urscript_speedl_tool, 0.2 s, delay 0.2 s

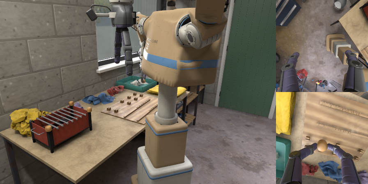R 51 475 1617, 0 100 0, -32 0 -95, 22, tips 0 -19 145, 0 20 146. L -41 112 539, 0 100 0, -29 0 96, 126, tips 0 75 146, 0 -74 147. Base. Camera 672, 0 34 94, 100 -1 0

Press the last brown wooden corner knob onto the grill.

speedl(in_tool([0.001, 0.002, -0.005, 0.00, 0.00, 0.00]), a=5) # right
rq_move(240) # right
set_thumb([0.000, 0.000, 0.000]) # right
set_index([0.000, 0.000, 0.000]) # right
speedl(in_tool([0.004, -0.004, 0.002, 0.00, 0.00, 0.00]), a=5) # left
rq_move(0) # left
set_thumb([0.000, 0.000, 0.000]) # left
set_index([0.000, 0.000, 0.000]) # left
set_base([0.151, 0.137, 0.58])
